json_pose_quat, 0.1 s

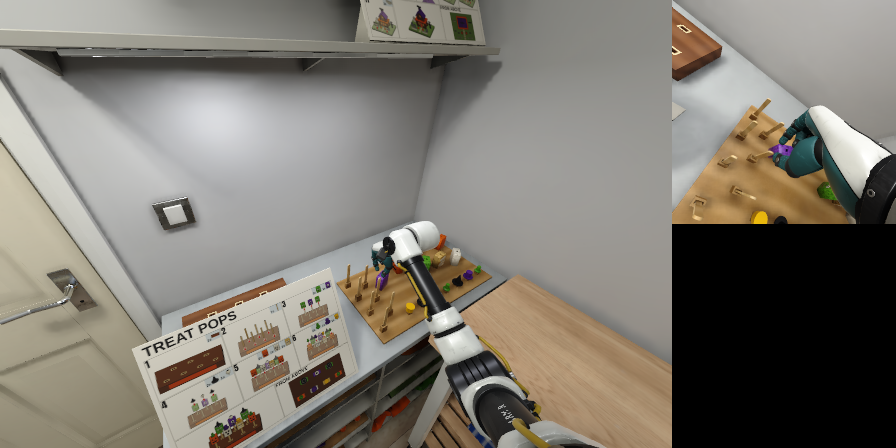R 550 -400 150, 0 0 -100, 99 12 1, 6, tips 15 32 124, 15 62 125, 6 43 74, -10 40 66, -21 39 60. Base. Head -23 33. Camera 78 -40 709, 76 -33 -55, -40 -92 0
{"arm": {"position": [0.550, -0.400, 0.150], "rotation": [0.001, 0.663, 0.748, 0.002], "gripper": 0.006, "thumb": [0.015, 0.032, 0.124], "index": [0.015, 0.062, 0.125], "middle": [0.006, 0.043, 0.074], "ring": [-0.010, 0.040, 0.066], "little": [-0.021, 0.039, 0.060]}, "base": [0.000, 0.000, 0.000], "head": [-0.409, 0.574]}

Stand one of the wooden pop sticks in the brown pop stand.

{"arm": {"position": [0.548, -0.401, 0.124], "gripper": 0.008, "thumb": [0.015, 0.030, 0.124], "index": [0.015, 0.064, 0.126]}}
